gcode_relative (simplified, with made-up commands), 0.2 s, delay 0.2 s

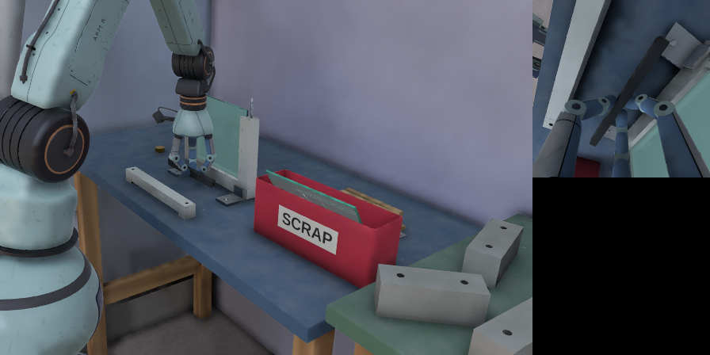R 303 245 51, 0 0 -100, 97 25 0, 14, tips 0 -16 146, 12 8 145, -12 8 144. Base. Camera -85 -907 512, 42 83 -36, 90 -43 5

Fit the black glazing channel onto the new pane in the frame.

G91 G1 X5.3 Y1.6 Z45.5 A0.0 B0.0 C0.0 S0.0
